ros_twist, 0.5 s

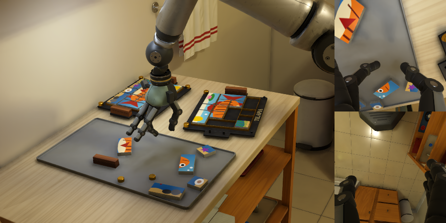R 404 73 1057, 0 0 -100, 0 100 0, 126, tips 0 -75 145, 23 74 147, 0 74 147, -23 74 147. L 212 702 919, -2 1 -100, 76 -65 -2, 37, tips 0 29 145, 23 -101 131, 0 -27 146, -23 -101 130. Base. Camera -1029 273 1632, 85 28 -45, 29 -96 -6

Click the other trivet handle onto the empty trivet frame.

right_twist: {linear: {x: 0.000, y: 0.000, z: 0.000}, angular: {x: 0.00, y: 0.00, z: 0.00}}
right_gripper: {position: 0.126}
right_thumb: {thumb_x: 0.000, thumb_y: 0.000, thumb_z: 0.000}
right_index: {index_x: 0.000, index_y: 0.000, index_z: 0.000}
right_middle: {middle_x: 0.000, middle_y: 0.000, middle_z: 0.000}
right_ring: {ring_x: 0.000, ring_y: 0.000, ring_z: 0.000}
left_twist: {linear: {x: -0.177, y: 0.194, z: -0.012}, angular: {x: -0.04, y: -0.04, z: 0.74}}
left_gripper: {position: 0.037}
left_thumb: {thumb_x: 0.000, thumb_y: 0.000, thumb_z: 0.000}
left_index: {index_x: 0.000, index_y: 0.000, index_z: 0.000}
left_middle: {middle_x: 0.000, middle_y: 0.000, middle_z: 0.000}
left_ring: {ring_x: 0.000, ring_y: 0.000, ring_z: 0.000}
cmd_vel: {linear: {x: 0.000, y: 0.000}, angular: {z: 0.000}}
